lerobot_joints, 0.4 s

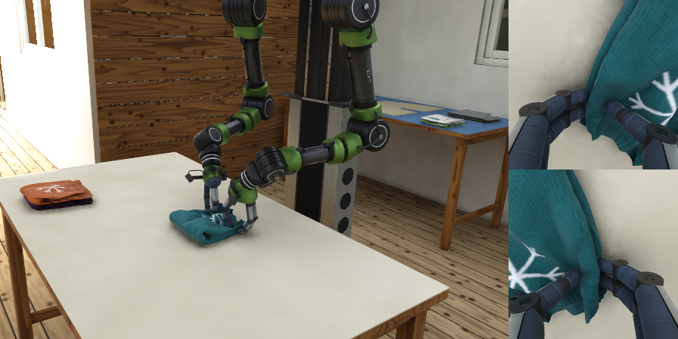R joints -19 -25 110 39 -54 122, 329 -63 21, 6 11 -99, -45 -89 -13, 17, tips 0 -22 145, 12 13 147, -12 12 147. L joints -15 -23 109 42 -61 113, 338 72 19, 5 -12 -99, 36 -92 13, 20, tips 0 22 145, 12 -15 146, -12 -16 147. Torso joints 711. Base. Camera 1194 1069 609, -65 -70 -30, -74 67 3
{"right_j1.pos": -19.2, "right_j2.pos": -24.7, "right_j3.pos": 110.3, "right_j4.pos": 38.6, "right_j5.pos": -54.5, "right_j6.pos": 121.7, "right_grip.pos": 14, "right_thumb_x.pos": 0.0, "right_thumb_y.pos": -21.9, "right_thumb_z.pos": 145.0, "right_index_x.pos": 11.5, "right_index_y.pos": 12.7, "right_index_z.pos": 146.8, "right_middle_x.pos": -11.5, "right_middle_y.pos": 12.3, "right_middle_z.pos": 147.3, "left_j1.pos": -14.7, "left_j2.pos": -22.8, "left_j3.pos": 108.8, "left_j4.pos": 42.4, "left_j5.pos": -61.2, "left_j6.pos": 113.3, "left_grip.pos": 16, "left_thumb_x.pos": 0.0, "left_thumb_y.pos": 21.9, "left_thumb_z.pos": 144.5, "left_index_x.pos": 11.5, "left_index_y.pos": -15.5, "left_index_z.pos": 146.4, "left_middle_x.pos": -11.5, "left_middle_y.pos": -15.8, "left_middle_z.pos": 146.5, "t1.pos": 711.2, "forward.pos": 0.0, "left.pos": 0.0, "turn_left.pos": 0.0}

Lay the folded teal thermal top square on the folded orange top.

{"right_j1.pos": -20.1, "right_j2.pos": -24.0, "right_j3.pos": 109.6, "right_j4.pos": 37.7, "right_j5.pos": -54.2, "right_j6.pos": 122.9, "right_grip.pos": 9, "right_thumb_x.pos": 0.0, "right_thumb_y.pos": -24.3, "right_thumb_z.pos": 146.0, "right_index_x.pos": 11.5, "right_index_y.pos": 4.5, "right_index_z.pos": 147.0, "right_middle_x.pos": -11.5, "right_middle_y.pos": 2.2, "right_middle_z.pos": 146.7, "left_j1.pos": -15.9, "left_j2.pos": -22.1, "left_j3.pos": 108.0, "left_j4.pos": 41.6, "left_j5.pos": -60.6, "left_j6.pos": 114.6, "left_grip.pos": 13, "left_thumb_x.pos": 0.0, "left_thumb_y.pos": 24.2, "left_thumb_z.pos": 145.4, "left_index_x.pos": 11.5, "left_index_y.pos": -8.1, "left_index_z.pos": 146.6, "left_middle_x.pos": -11.5, "left_middle_y.pos": -8.4, "left_middle_z.pos": 146.7, "t1.pos": 710.6, "forward.pos": 0.1, "left.pos": 0.0, "turn_left.pos": 0.0}
